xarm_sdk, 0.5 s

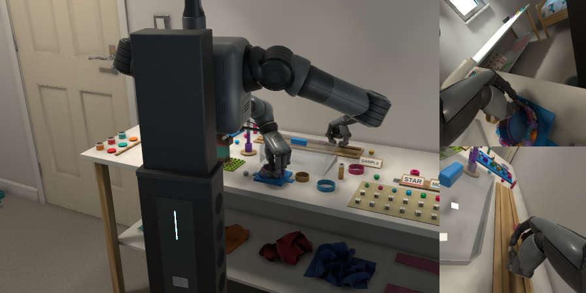R 549 -373 35, 1 0 -100, 64 77 1, 2, tips 17 32 108, 25 57 109, 6 44 71, -13 40 63. L 245 -194 38, -4 -5 -100, 69 72 -7, 0, tips 17 -37 123, 24 -57 125, 6 -45 64, -14 -43 56. Base. Camera -1179 -463 725, 88 29 -38, 30 -95 -3
right.set_servo_cartesian([549.1, -372.7, 34.9, 179.6, 0.1, 139.9])
right.set_gripper_position(16)
right.move_thumb(17.4, 31.9, 107.6)
right.move_index(24.8, 56.6, 109.1)
right.move_middle(5.6, 43.8, 70.9)
right.move_ring(-13.2, 40.3, 63.2)
left.set_servo_cartesian([245.1, -194.4, 37.6, -176.0, 0.4, 136.6])
left.set_gripper_position(0)
left.move_thumb(16.7, -36.6, 123.3)
left.move_index(24.3, -56.5, 124.7)
left.move_middle(5.6, -45.0, 63.6)
left.move_ring(-13.5, -42.6, 56.2)
base.move(0.0, 0.0, 0.0)

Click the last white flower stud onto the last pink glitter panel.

right.set_servo_cartesian([607.6, -307.5, 46.2, 179.6, -0.1, 142.1])
right.set_gripper_position(0)
right.move_thumb(18.5, 38.6, 105.4)
right.move_index(24.8, 51.1, 106.1)
right.move_middle(5.6, 43.9, 65.5)
right.move_ring(-13.2, 41.3, 57.8)
left.set_servo_cartesian([241.4, -186.2, 39.0, -175.8, 0.5, 121.9])
left.move_thumb(19.3, -47.1, 120.4)
left.move_index(23.3, -46.2, 120.7)
left.move_middle(5.6, -45.1, 63.6)
left.move_ring(-13.4, -42.5, 56.6)
